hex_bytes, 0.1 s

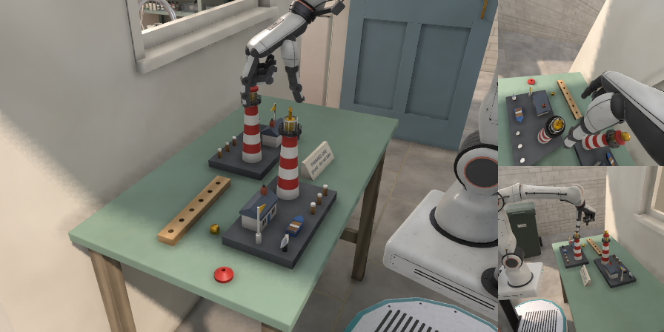R 49 375 947, 2 99 -10, -98 0 -22, 76, tips 21 -2 178, 22 129 178, 9 61 105, -14 57 94, -30 55 85. Base. Camera 666, -1 51 86, 100 2 0

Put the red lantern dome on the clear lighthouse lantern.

79092A7F97F17F97C07D68008008008007CE7FE800800800800800800800800800800800800
